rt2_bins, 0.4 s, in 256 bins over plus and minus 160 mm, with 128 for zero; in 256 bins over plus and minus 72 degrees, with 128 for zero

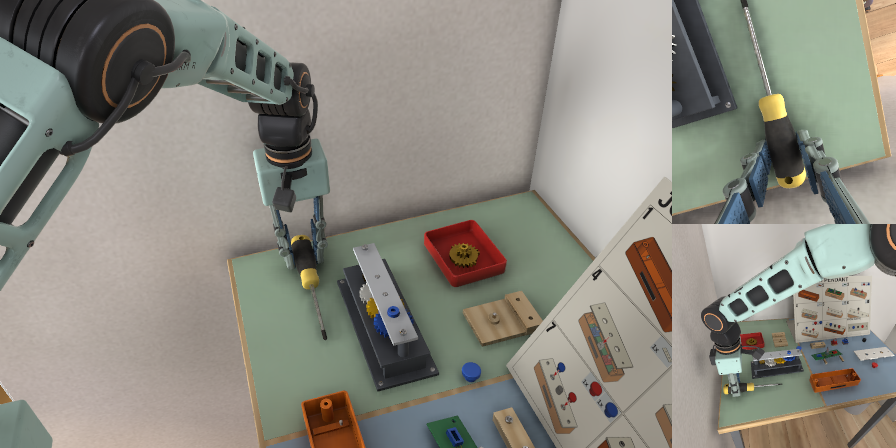R 431 422 29, 0 1 -100, -100 2 0, 32. Base. Camera 362 -263 652, 14 76 -64, 97 -24 -7

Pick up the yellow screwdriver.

0 128 127 142 129 128 128 210 128 128 128
